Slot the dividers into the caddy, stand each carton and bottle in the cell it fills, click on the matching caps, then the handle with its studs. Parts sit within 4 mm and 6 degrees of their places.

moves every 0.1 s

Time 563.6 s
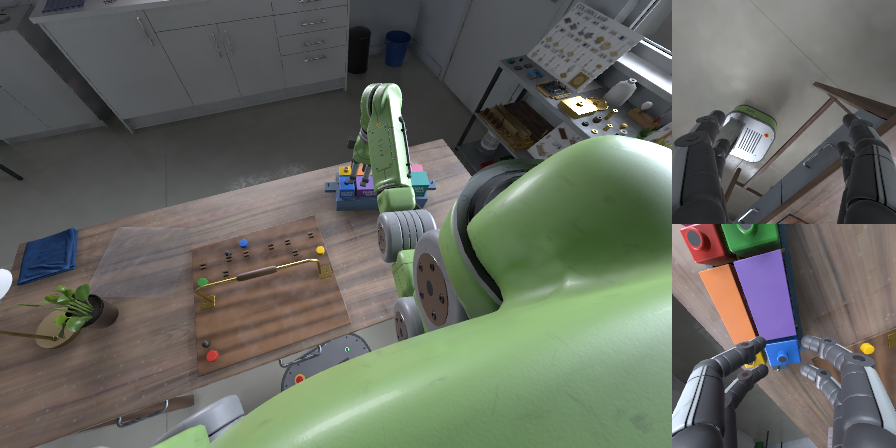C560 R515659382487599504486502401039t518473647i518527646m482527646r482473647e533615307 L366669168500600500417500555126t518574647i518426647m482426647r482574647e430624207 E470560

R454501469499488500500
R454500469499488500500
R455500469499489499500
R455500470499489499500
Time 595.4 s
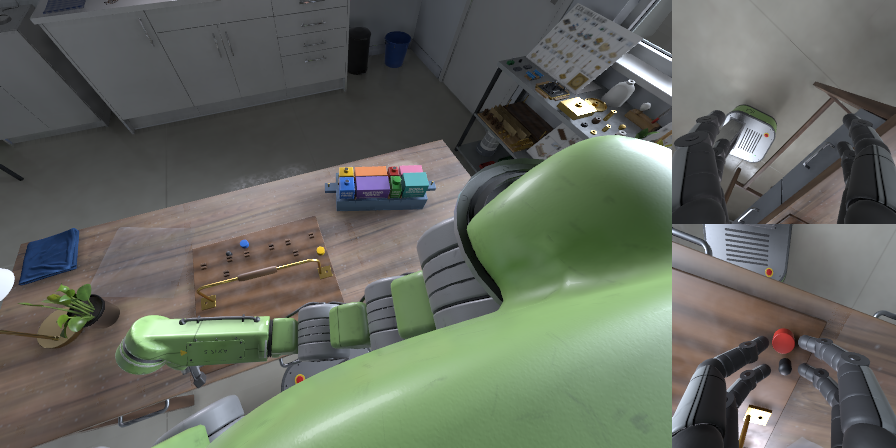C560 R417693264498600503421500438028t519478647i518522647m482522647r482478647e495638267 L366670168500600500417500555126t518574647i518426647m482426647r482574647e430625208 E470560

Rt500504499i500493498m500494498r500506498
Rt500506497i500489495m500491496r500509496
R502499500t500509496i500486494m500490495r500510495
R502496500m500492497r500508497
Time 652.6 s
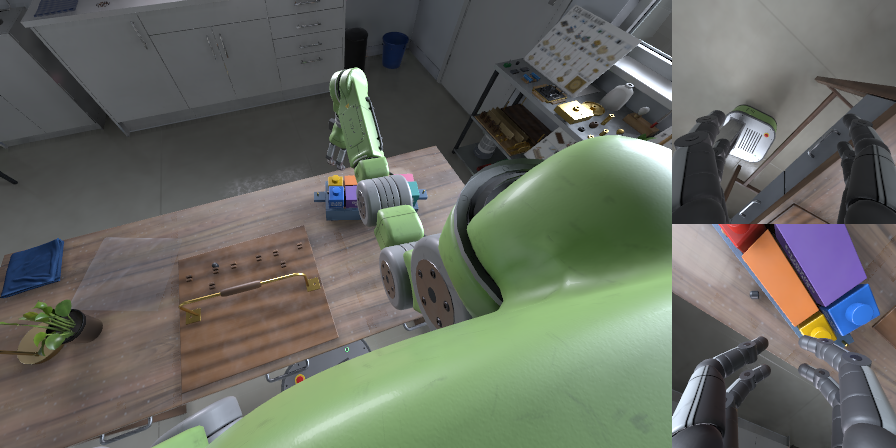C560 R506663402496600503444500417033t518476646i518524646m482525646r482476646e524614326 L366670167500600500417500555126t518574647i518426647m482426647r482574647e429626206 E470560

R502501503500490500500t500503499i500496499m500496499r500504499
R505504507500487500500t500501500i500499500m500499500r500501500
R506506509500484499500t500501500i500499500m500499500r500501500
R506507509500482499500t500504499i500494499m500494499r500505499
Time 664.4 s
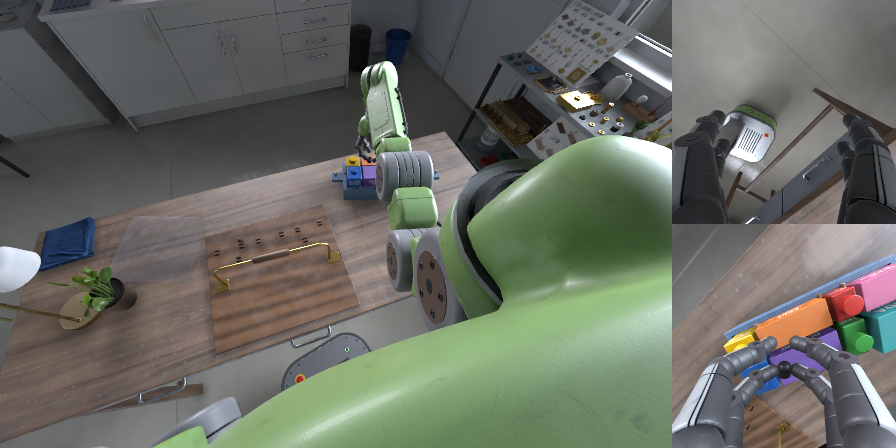C560 R532664409506600500592494462013t518486646i518514647m482515647r482486646e533603333 L366671167500600500417500555126t518574647i518426647m482426647r482574647e429627207 E470560

R513494483501512487500r500503499
R514495481502513487500
R515496481502514486500
R516498481502514486500
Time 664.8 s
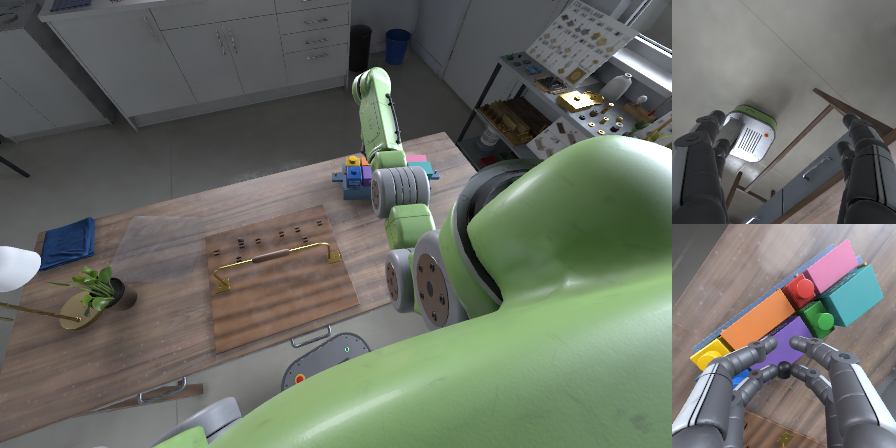C560 R538662402526597500580479444013t518486646i518514647m482515646r482486646e531606326 L366671168500600500417500555126t518574647i518426647m482426647r482574647e430627207 E470560

R515499482503513486500r500503500
R515501482504512486500
R515502482505512486500
R515503482506513486500
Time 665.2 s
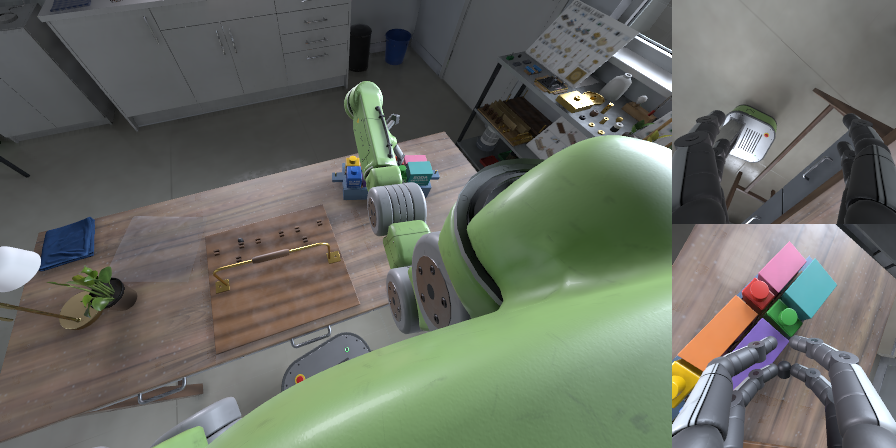C560 R545663394545589501563469429013t518486646i518514647m482514646r482485647e529610319 L366671168500600500417500555126t518574647i518426647m482426647r482574647e430627207 E470560

R516504481506512486500m500497500
R516506481506512486500
R515507482507511486500
R515508482508511486500
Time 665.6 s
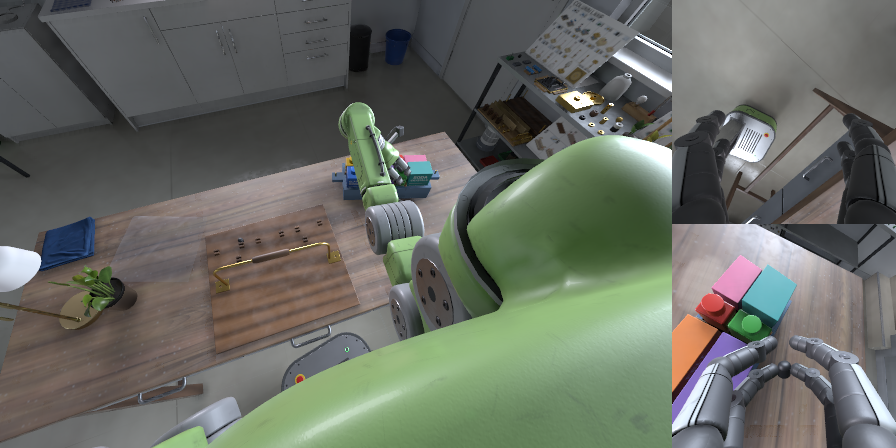C560 R552665387562578500543466416013t518486646i518514647m482514647r482486647e528616312 L366671168500600500417500555126t518574647i518426647m482426647r482574647e430627207 E470560

R516509482508510486500
R516511482508510486500
R516512482509509486500
R516514482510509486500
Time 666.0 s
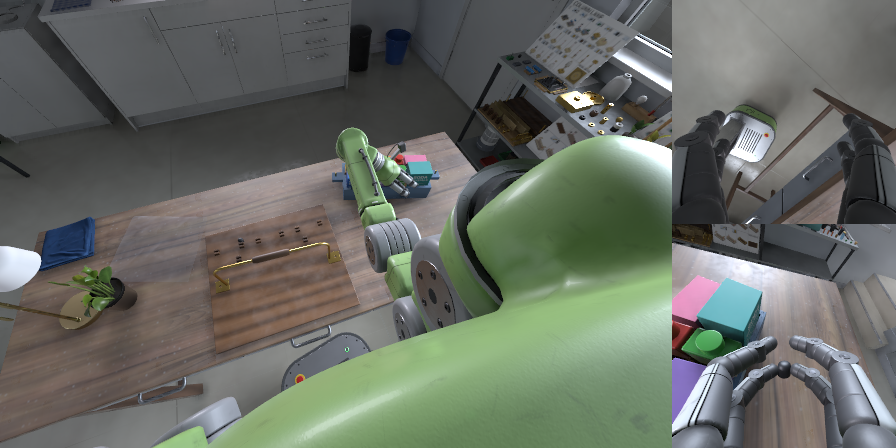C560 R559669379577564500524471407013t518486646i518514647m482514647r482486647e529622305 L366671168500600500417500555126t518574647i518426647m482426647r482574647e430627207 E470560

R516515482510508486500
R516516482511508486500
R516518482511507486500
R516521482511506487500m500497498r500503498
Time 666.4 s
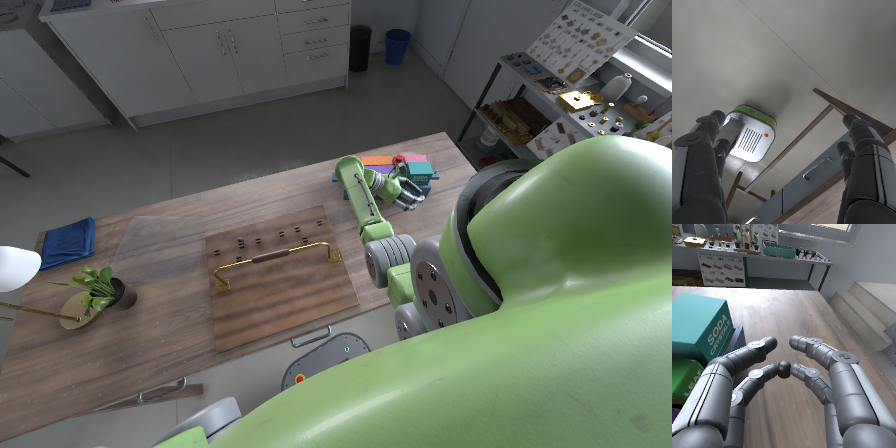C560 R565675372587549499509482402013t518486646i518514647m482514647r482486647e529629300 L366671168500600500417500555126t518574647i518426647m482426647r482574647e430627207 E470560

R516523482512506487500
R514525484511505488500
R512526487509503490500
R508525491506502493500r500503499
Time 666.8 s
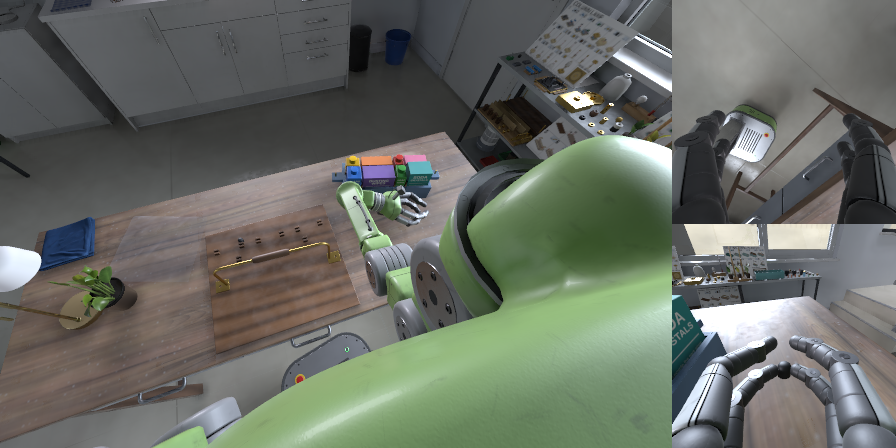C560 R572687365595531499500498400013t518486646i518514647m482514646r482486646e530635298 L366671168500600500417500555126t518574647i518426647m482426647r482574647e429627207 E470560

R505521494504501496500
R503512497m500497500r500503500
hold
hold
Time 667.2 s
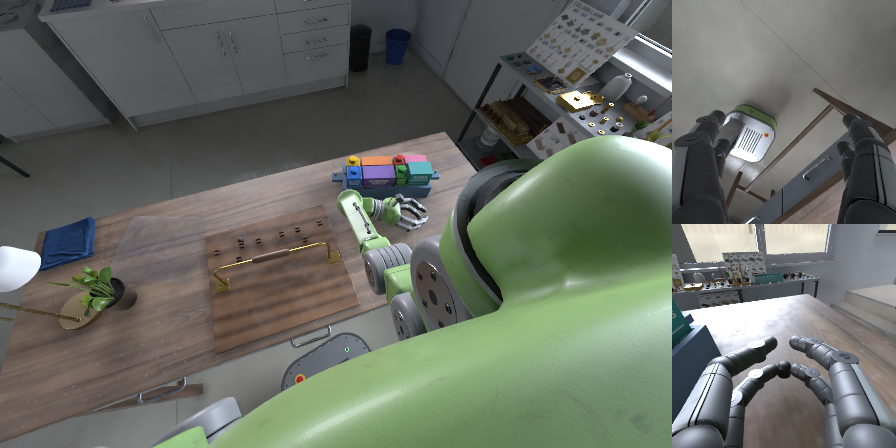C560 R572691364596529499499500400013t518486646i518514647m482514647r482486647e529637299 L366671168500600500417500555126t518574647i518426647m482426647r482574647e430627207 E470560

hold
R500503500500500499500
R500507500
R499509500500501498500
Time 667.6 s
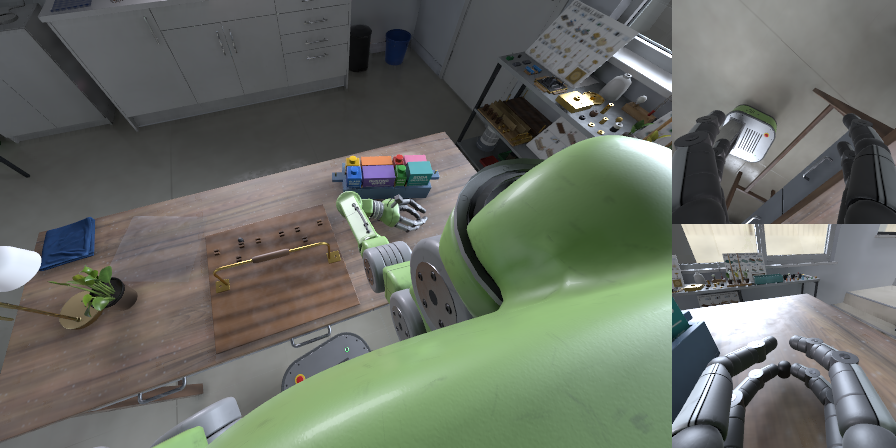C560 R572693364596528499499500400013t518486646i518514647m482514647r482486647e529637300 L366671168500600500417500555126t518574647i518426647m482426647r482574647e429627207 E470560

R499507501t500497500i500503500m500500499r500500499
R500504500500500499500t500492500i500508500m500506499r500494499
Rt500493500m500507499r500493499
R501500499m500507500r500493500
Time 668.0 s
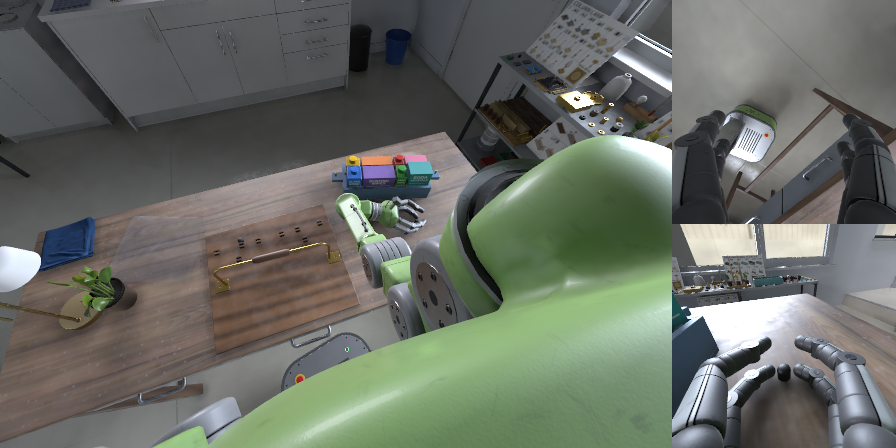C560 R572695364597526499499500400026t518478647i518521647m482520646r482480646e528637302 L366671168500600500417500555126t518574647i518426647m482426647r482574647e430627207 E470560

Rm500504501r500496501
hold
R500499500
R497496500
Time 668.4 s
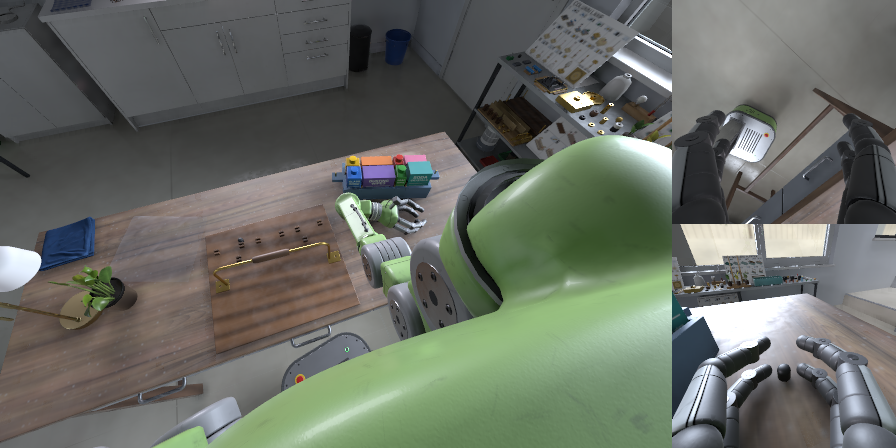C560 R572694365597526499499500400028t518478646i518522647m482523647r482477647e528637302 L366671168500600500417500555126t518574647i518426647m482426647r482574647e429627207 E470560

R493492499m500499500r500501500
R489489499
R488487499
R489488500
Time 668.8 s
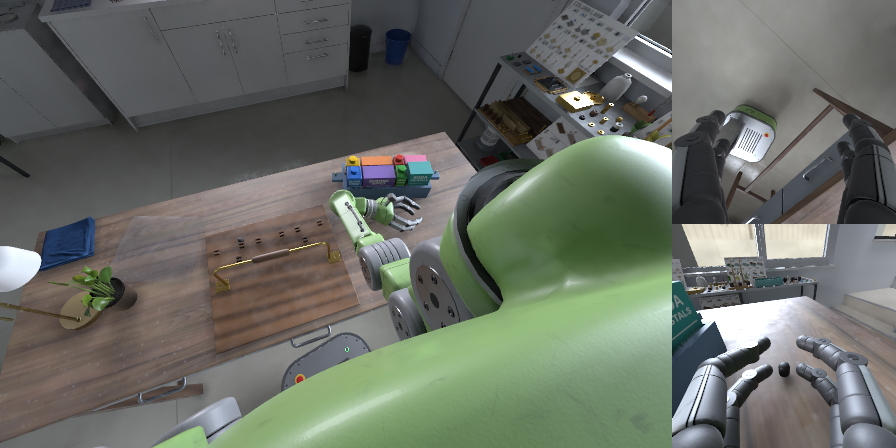C560 R567690365596526499499500400028t518478646i518522647m482522647r482478647e527636301 L366671168500600500417500555126t518574647i518426647m482426647r482574647e430627207 E470560

R492491500
R496495499
hold
hold
hold
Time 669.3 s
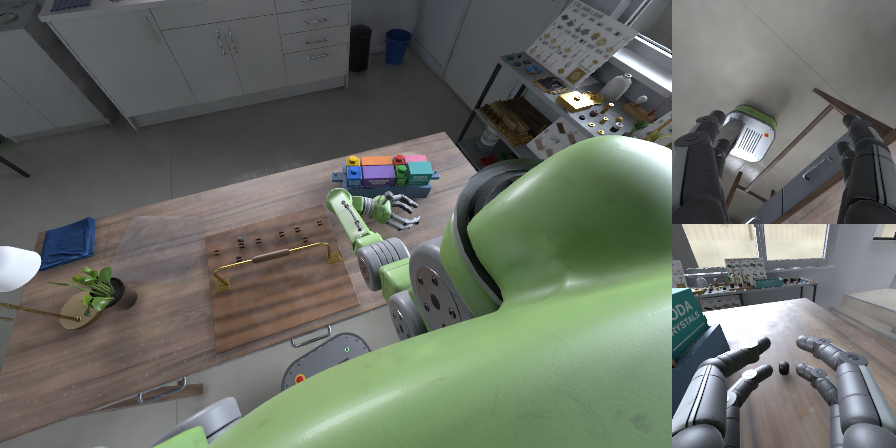C560 R565688365597526499499500400028t518478646i518522647m482522647r482478647e526636301 L366671168500600500417500555126t518574647i518426647m482426647r482574647e430627207 E470560

hold
R501485500t500497500i500503500m500503500r500497500
R500470500t500495500i500505500m500505500r500495500
R499463499499500501500
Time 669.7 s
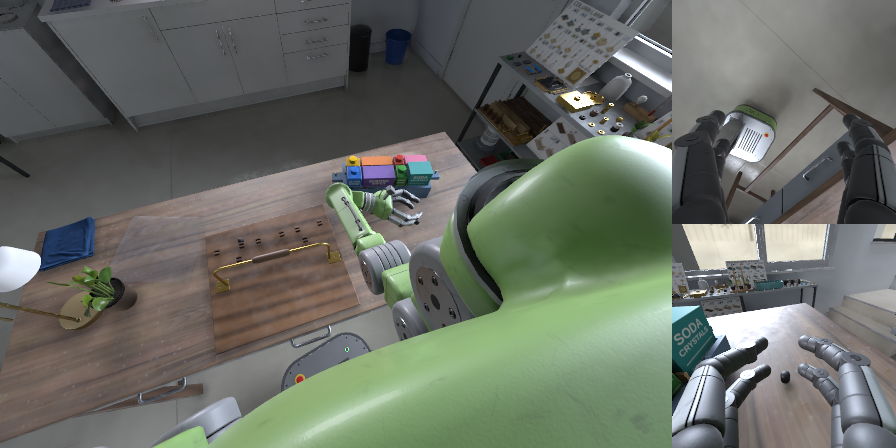C560 R564680365596527499499500400035t518474647i518525647m482525647r482475647e527634298 L366671168500600500417500555126t518574647i518426647m482426647r482574647e430627207 E470560

R495463499499500502500
R481466500499500506500
R467471501498500510500
R456477500497499513500
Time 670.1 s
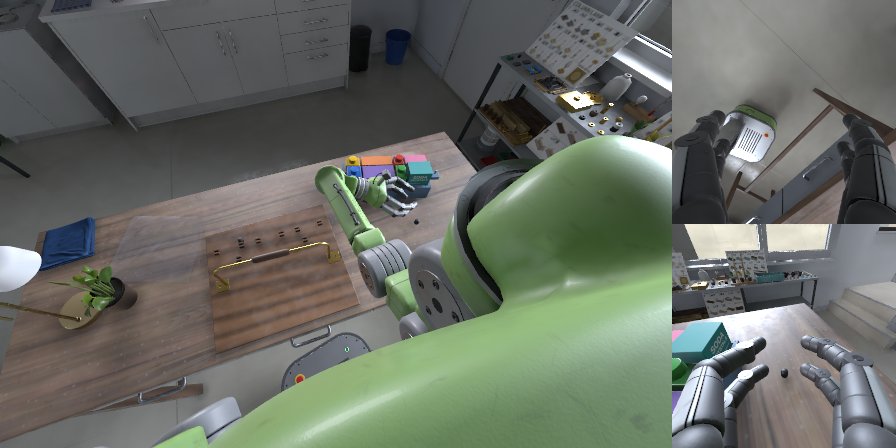C560 R554666365593538499500498400038t518473647i518527647m482527647r482473647e526629296 L366671168500600500417500555126t518574647i518426647m482426647r482574647e429627207 E470560

R451480499497499515500
R450482496498499516500
R452484494501499516500e489475502 Le500501500
R457487493505498515500
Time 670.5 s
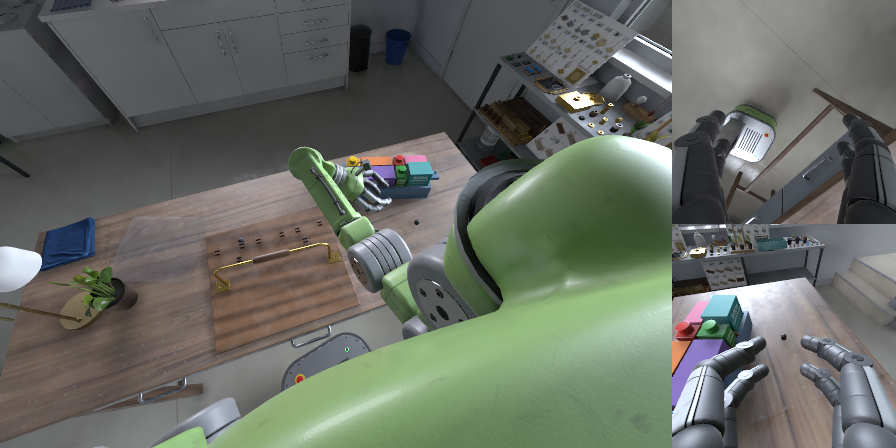C560 R532660364582557502504499400038t518473647i518527647m482527647r482473647e521621297 L366672168500600500417500555126t518574647i518426647m482426647r482574647e430628207 E470560

R462489491509498515500
R464491489510498516500
R464491489509497516500
R464492488507496517500e503499485 Le500501500
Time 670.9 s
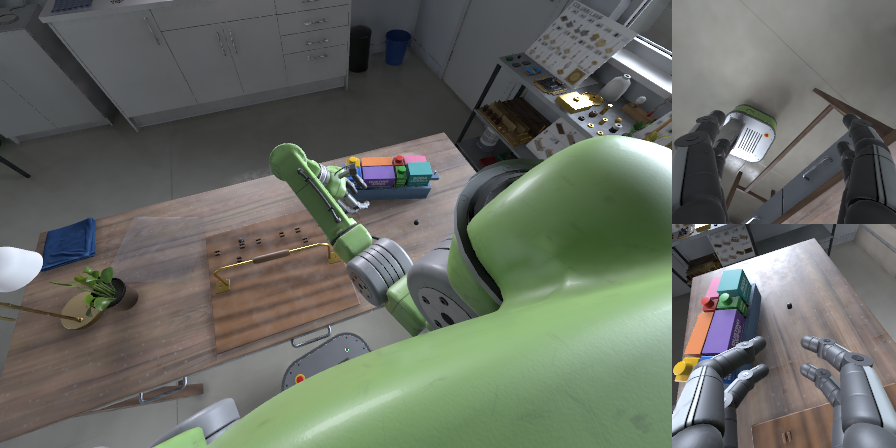C560 R518657361569571514507512401038t518473647i518527647m482527647r482473647e521619291 L366672168500600500417500555126t518574647i518426647m482426647r482574647e430628207 E470560

R465494486506495518500e504501485
R465495484505495518500
R465495483503494517500
R464496481501494518500
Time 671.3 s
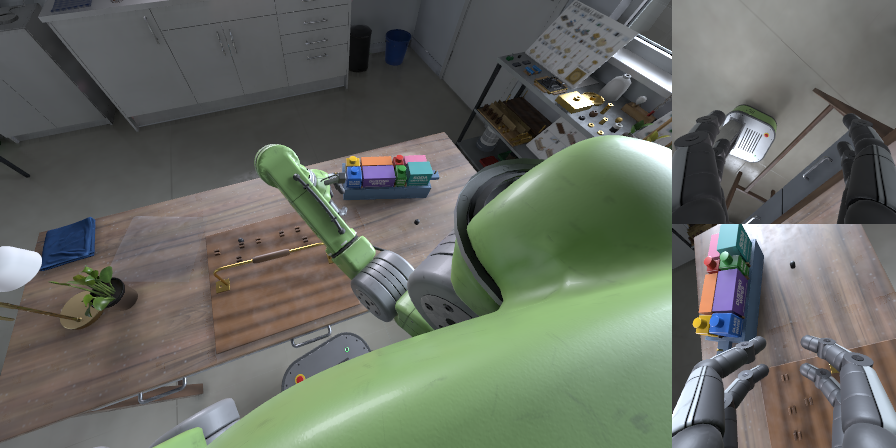C560 R499654354544586526511523403038t518473647i518527647m482527647r482473647e523620285 L366671168500600500417500555126t518574647i518426647m482426647r482574647e429628207 E470560

R464498479499493518500
R463499477497493517500e504503492
R462501474494492517500e502502493
R461503471492492516500e501501495
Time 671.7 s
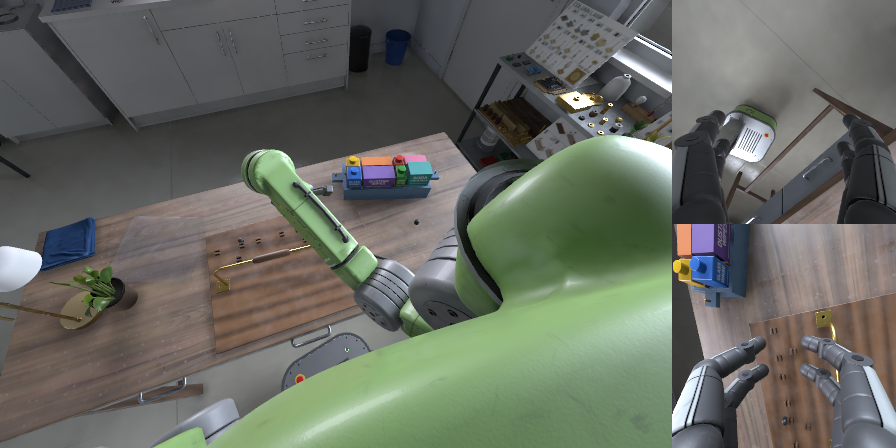C560 R481654343518595524516521404038t518473647i518527647m482527647r482473647e524622281 L366671168500600500417500555126t518574647i518426647m482426647r482574647e429628207 E470560

R461504469490493514500e498500497
R462505466488493512500e494498499
R463507465487494509500e492499501
R468508468488495506500e490498502
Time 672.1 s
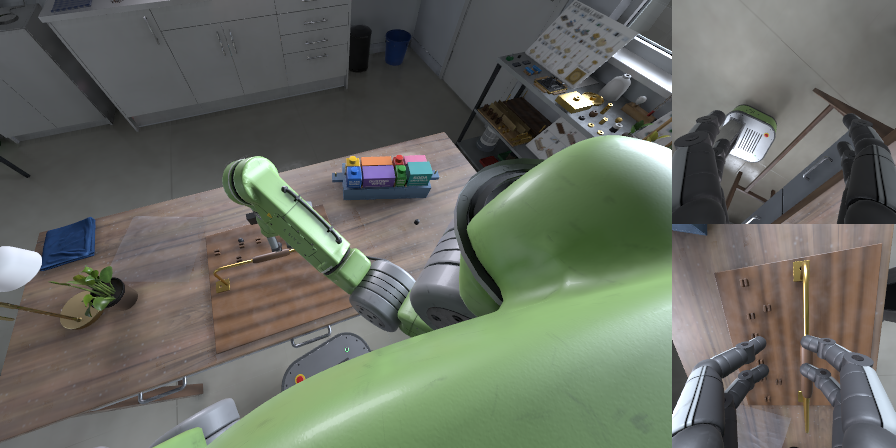C560 R464656329503600509523509403038t518473647i518527647m482527647r482473647e522622281 L366671168500600500417500555126t518574647i518426647m482426647r482574647e429628207 E470560

R473508472490496504500e491496501 Le500500500
R481510479493498502500e493500501
R489511486495499501500e496502500
R496507493
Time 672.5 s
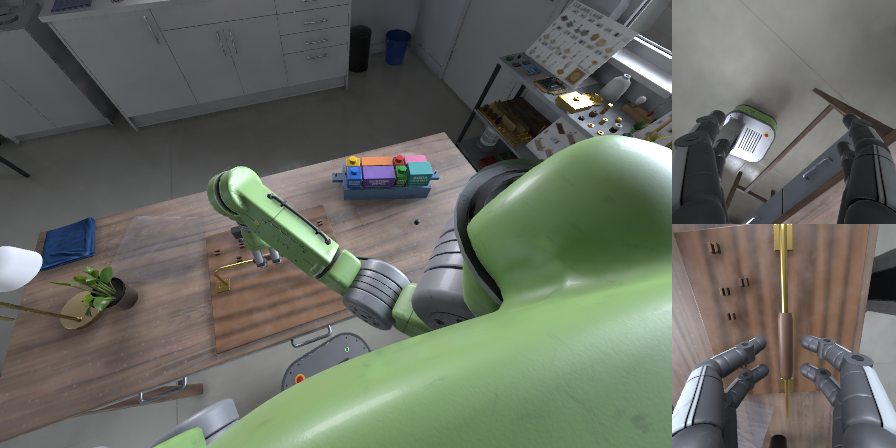C560 R457661320501600500526500403038t518473647i518527647m482527647r482473647e519621281 L366672168500600500417500555126t518574647i518426647m482426647r482574647e430628207 E470560

R500502497
hold
hold
R501500500
hold
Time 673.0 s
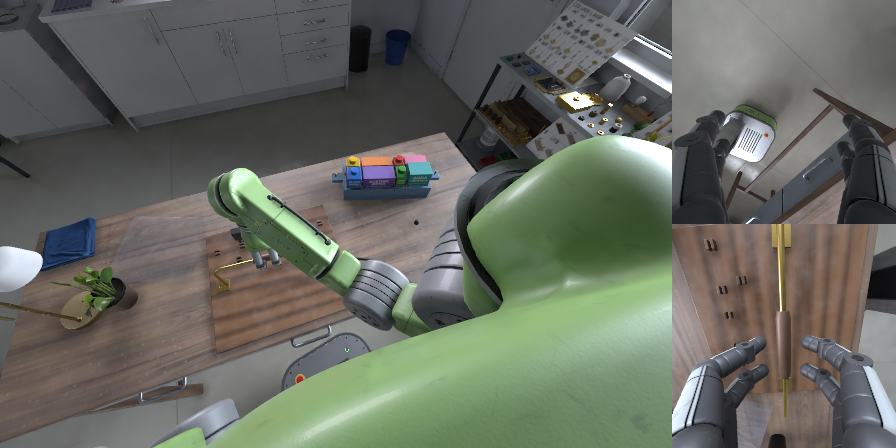C560 R456661320500600500526500403038t518473647i518527647m482527647r482473647e519621281 L366672168500600500417500555126t518574647i518426647m482426647r482574647e430628207 E470560

R501504500
R501513500
R501517500
R501516500
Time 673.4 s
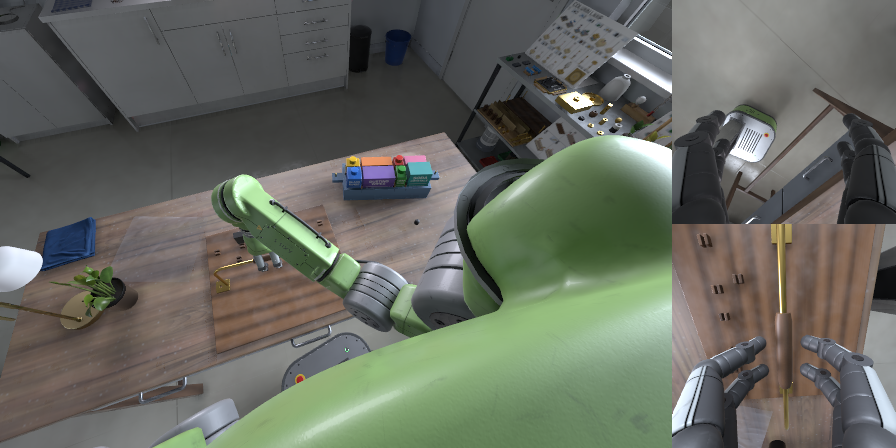C560 R456667320500600500526500403038t518473647i518527647m482527647r482473647e519624281 L366672168500600500417500555126t518574647i518426647m482426647r482574647e430628207 E470560

R501511500
R502505500
R502501499
hold
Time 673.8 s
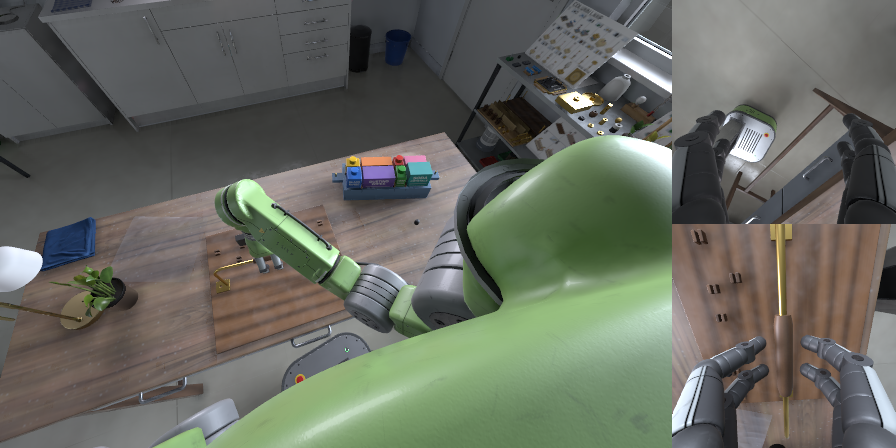C560 R456669320500600500526500403038t518473647i518527647m482527647r482473647e519626281 L366672168500600500417500555126t518574647i518426647m482426647r482574647e430628207 E470560

Rt500505500i500494500m500494500r500506500
Rt500511500i500488500m500488500r500512500
Rt500512500i500487500m500487500r500512500
Rt500506500i500495499m500495499r500505499
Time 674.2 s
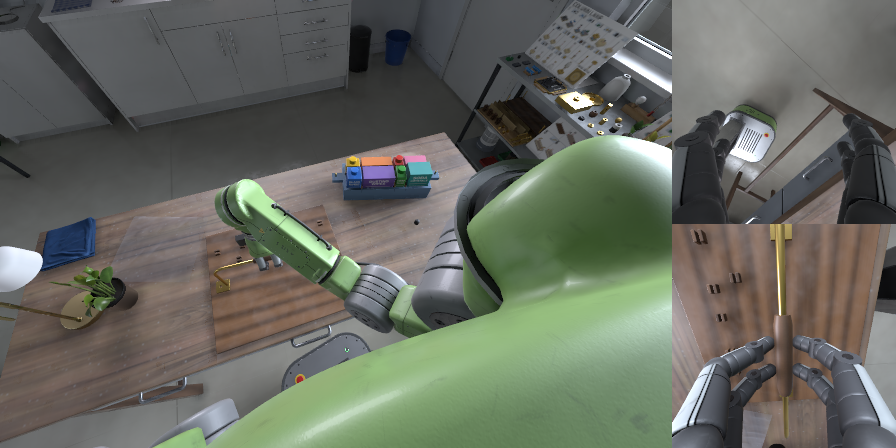C560 R456669320500600500526500403017t518484647i518516647m482517647r482483647e519626281 L366672168500600500417500555126t518574647i518426647m482426647r482574647e430628207 E470560

R501500500t500504499i500493498m500493498r500507498
Rt500507497i500489495m500488495r500511495
Rt500508496i500487495m500487495r500513495
hold
R501497500t500507497
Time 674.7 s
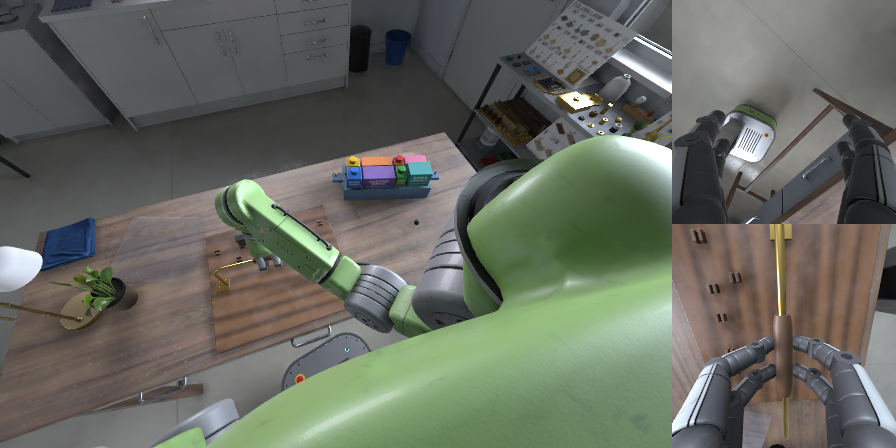C560 R456669320500600500526500403015t518485646i518515646m482515646r482485646e519626281 L366672168500600500417500555126t518574647i518426647m482426647r482574647e430628207 E470560

R501494500
R502488500i500489496
R502481499
R501477499
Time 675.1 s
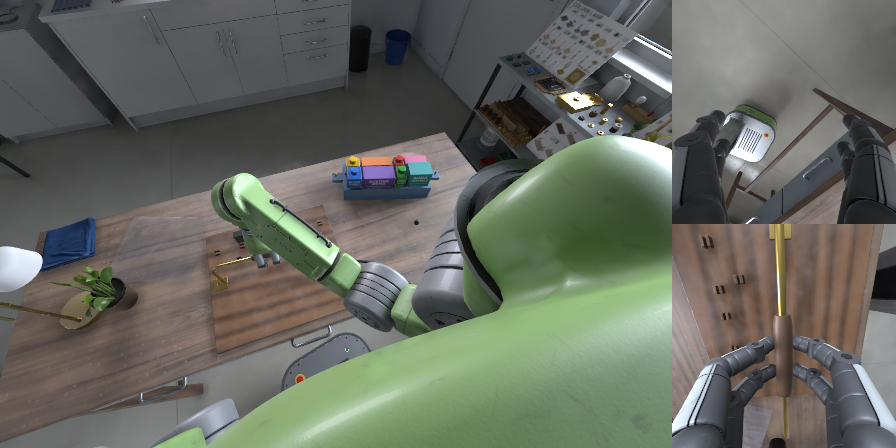C560 R456663320500600500526500403015t518485646i518515646m482515646r482485646e519624281 L366672168500600500417500555126t518574647i518426647m482426647r482574647e430628207 E470560

R501477499
R502483500
R501491500
R501497500
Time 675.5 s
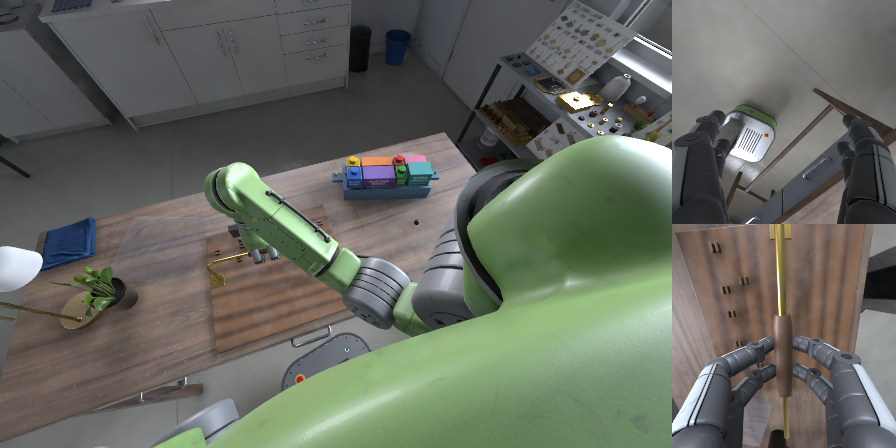C560 R456658320500600500526500403015t518485646i518515646m482515646r482485646e518619281 L366672168500600500417500555126t518574647i518426647m482426647r482574647e430628207 E470560

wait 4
R502499500
hold
hold
hold
R502490502502500504500
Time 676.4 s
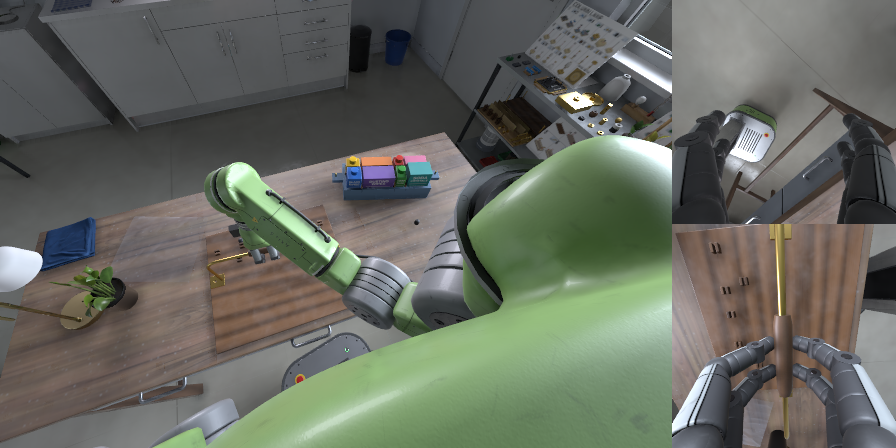C560 R457657320500600500526500403015t518485646i518515646m482515646r482485646e519619281 L366672168500600500417500555126t518574647i518426647m482426647r482574647e430628207 E470560

R504481506505500508500
R507475519506501508500
R509475533505502506500
R510480544502502502500
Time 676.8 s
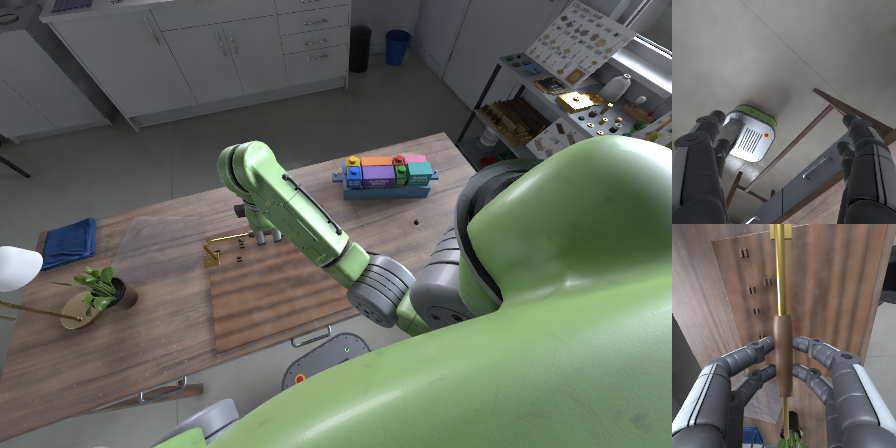C560 R459648331489599508524510403015t518485646i518515646m482515646r482485646e520619282 L366672168500600500417500555126t518574647i518426647m482426647r482574647e429628208 E470560

R511487550500502497500
R513490552498503495500
R517491551497503495500
R521492549496503496500
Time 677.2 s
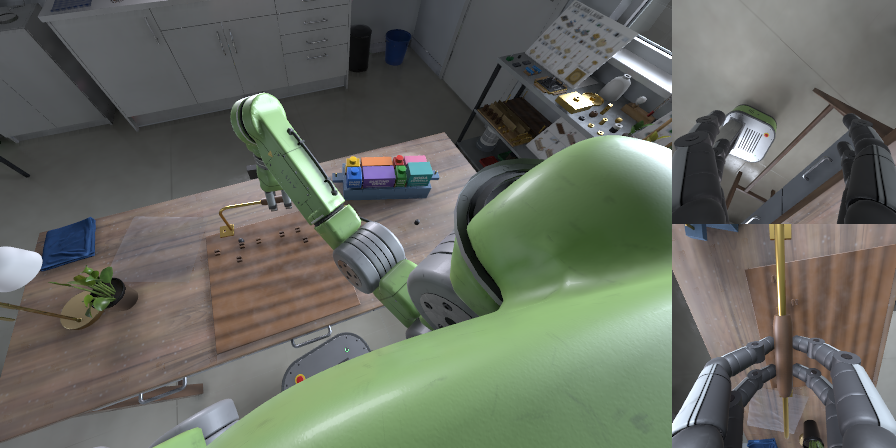C560 R465644352496600503521504402015t518485646i518515646m482515646r482485646e515610294 L366672168500600500417500555126t518574647i518426647m482426647r482574647e430628207 E470560

R524492548496503496500
R527491546498503497500
R530491544500503499500
R533491542501502500500
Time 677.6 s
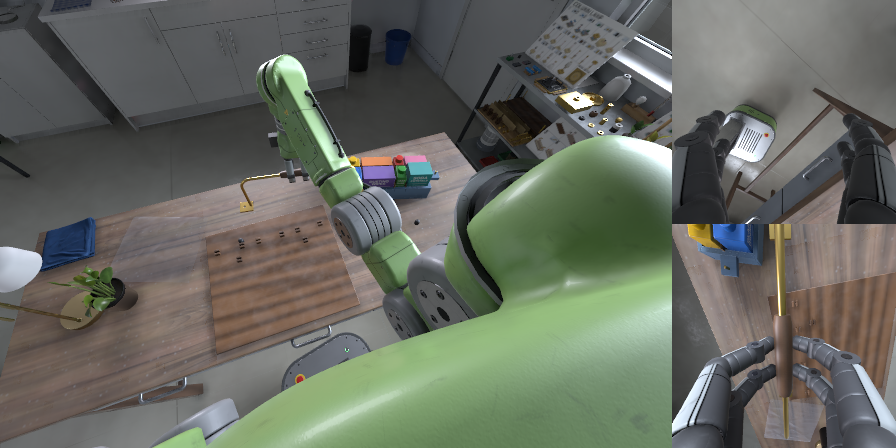C560 R477641372500600499516499401015t518485646i518515646m482515646r482485646e514602308 L366672168500600500417500555126t518574647i518426647m482426647r482574647e430628207 E470560

R535491540502503500500
R538491537501503500500
R541492534501503500500
R543492532
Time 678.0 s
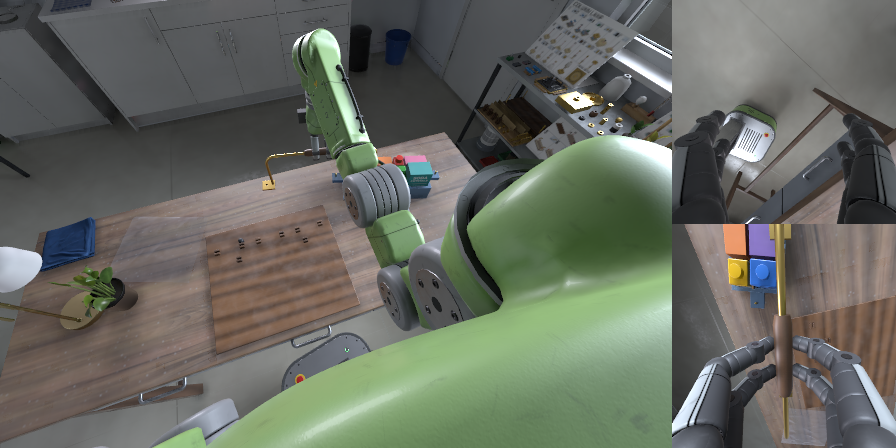C560 R493638388499600500512500401015t518485646i518515646m482515646r482485646e518598318 L366672167500600500417500555126t518574647i518426647m482426647r482574647e430628207 E470560

R545492528501502500500
R547491525501503500500
R549491522501503499500
R550492518501503499500
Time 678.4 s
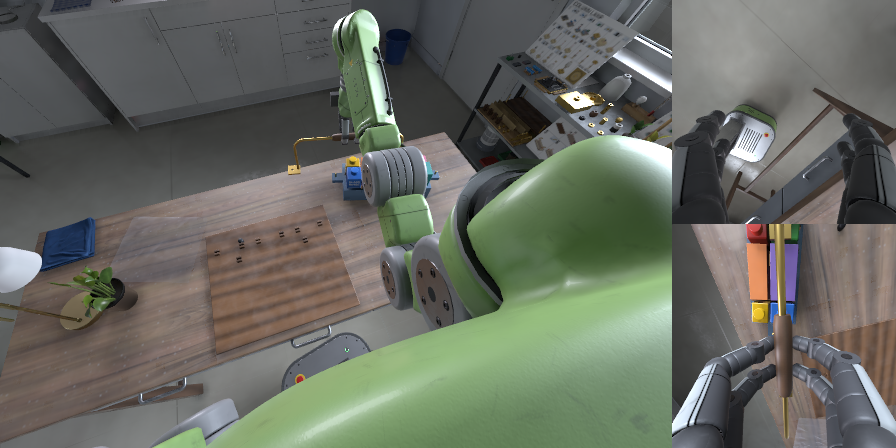C560 R513634399500600500509500400015t518485646i518515646m482515646r482485646e526594325 L366672167500600500417500555126t518574647i518426647m482426647r482574647e429628206 E470560

R551494515501503500500
R552496512501503500500
R552500510501503500500e522493506 Le500501500
R549507508
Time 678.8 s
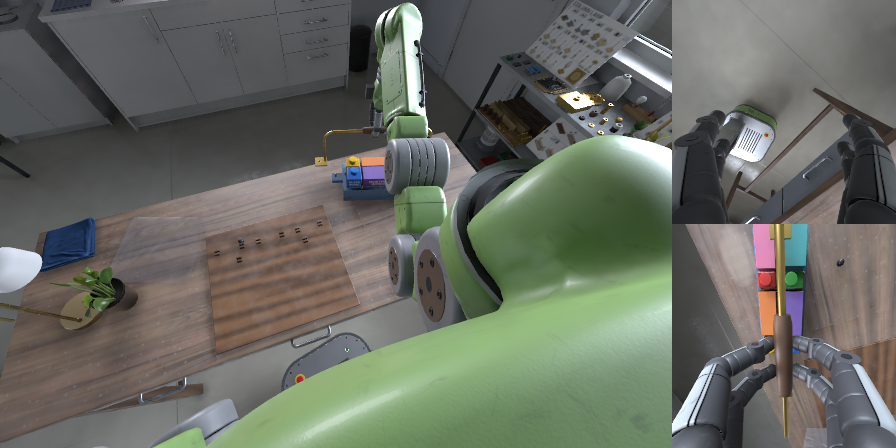C560 R535634404499600501504501400015t518485646i518515646m482515646r482485646e535592329 L366672167500600500417500556126t518574647i518426647m482426647r482574647e429629206 E470560

R542514507500502499500
R529523505500502499500
R517527503
R507527500
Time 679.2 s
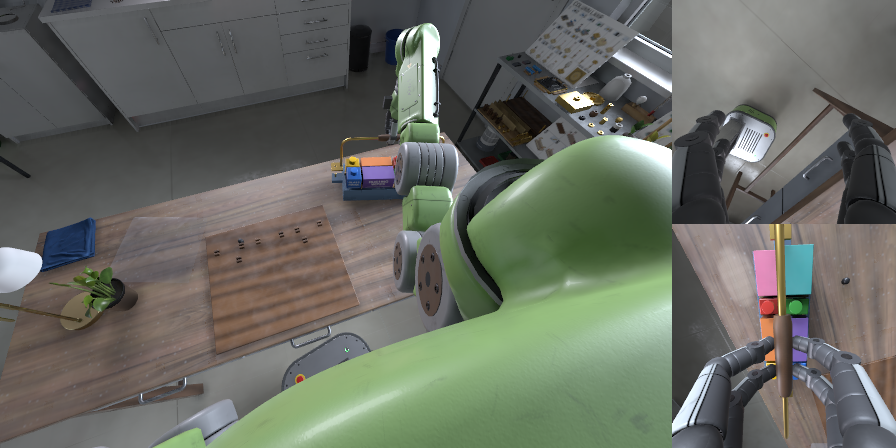C560 R546645406500600500503500400015t518485646i518515646m482515646r482485646e541596331 L366672167500600500417500555126t518574647i518426647m482426647r482574647e429629206 E470560

R503520499
R500510498
hold
hold
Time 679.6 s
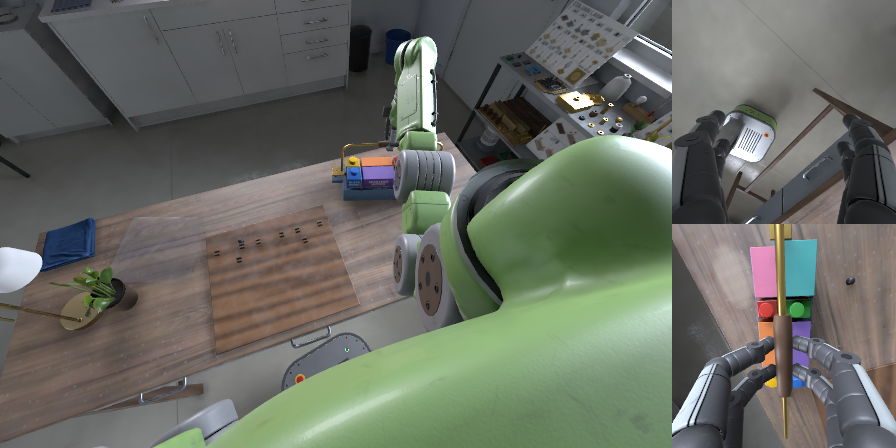C560 R546649406500600501503501400015t518485646i518515646m482515646r482485646e541600330 L366672167500600500417500555126t518574647i518426647m482426647r482574647e429629206 E470560

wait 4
R500498499
hold
hold
hold
R499501498500501500500
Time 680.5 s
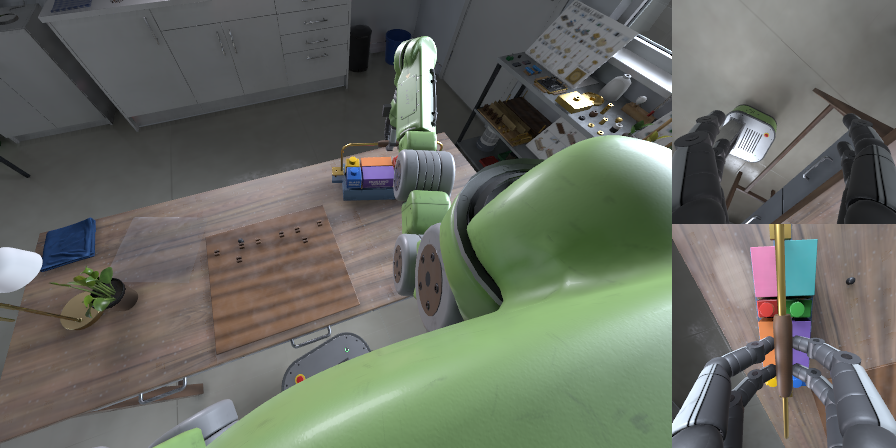C560 R546649406500600501503501400015t518485646i518515646m482515646r482485646e541600330 L366672167500600500417500555126t518574647i518426647m482426647r482574647e429629207 E470560

R499504498499501500500
R500504498
R500502499
hold
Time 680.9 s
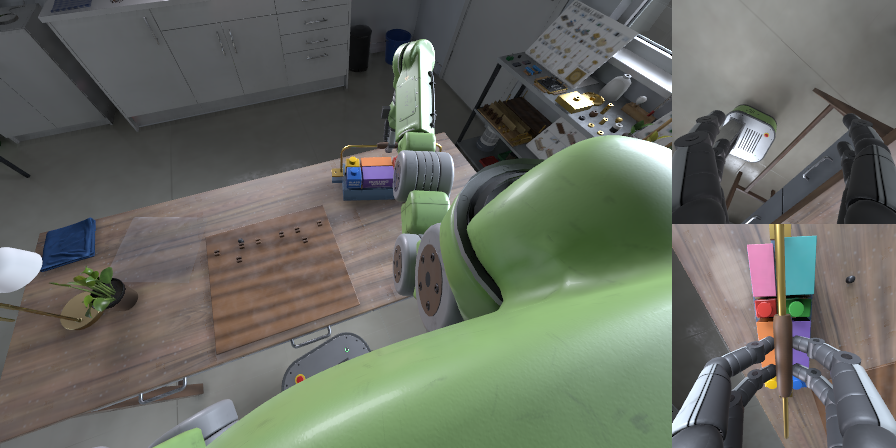C560 R546651406500600500502500400015t518485646i518515646m482515646r482485646e541600330 L366672167500600500417500555126t518574647i518426647m482426647r482574647e429629206 E470560

R500500498
R500500498
R501500498
hold
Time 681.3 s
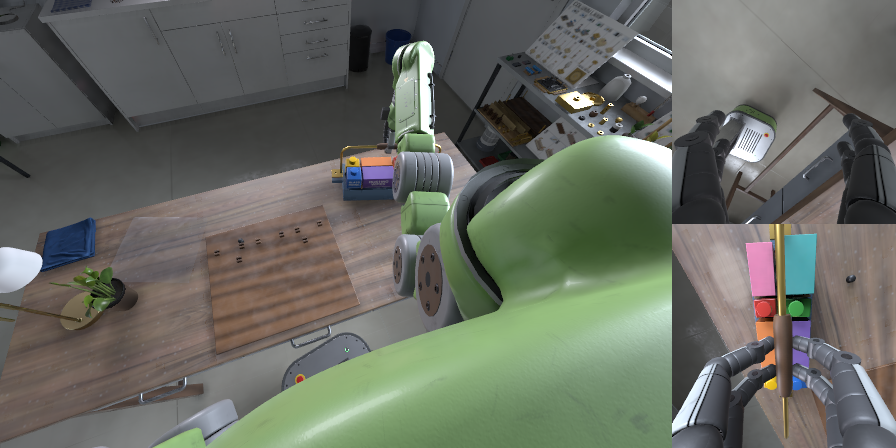C560 R546652406500600500502500400015t518485646i518515646m482515646r482485646e541601330 L366672167500600500417500555126t518574647i518426647m482426647r482574647e429629207 E470560

R501499500
hold
R500500500
R500500499
